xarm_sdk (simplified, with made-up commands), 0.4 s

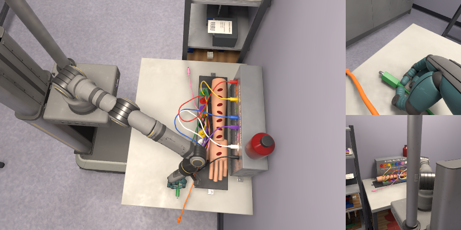R 496 -338 819, 20 -45 -87, -98 -11 -17, 0, tips 15 30 90, 16 46 91, 5 37 62. Base. Camera 489 -413 1901, -3 35 -94, 100 8 -1
arm.set_servo_cartesian([496.1, -338.3, 818.7, -168.8, -27.9, -88.9])
arm.set_gripper_position(0)
arm.move_thumb(14.9, 29.8, 90.1)
arm.move_index(15.9, 46.4, 90.7)
arm.move_middle(5.4, 36.7, 61.6)
base.move(0.0, 0.0, 0.0)

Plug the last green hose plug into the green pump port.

arm.set_servo_cartesian([494.6, -333.4, 826.6, -168.7, -27.8, -88.9])
arm.move_thumb(15.8, 40.3, 84.4)
arm.move_index(17.7, 36.6, 85.9)
arm.move_middle(5.4, 36.7, 57.4)
base.move(0.2, 0.0, 0.0)
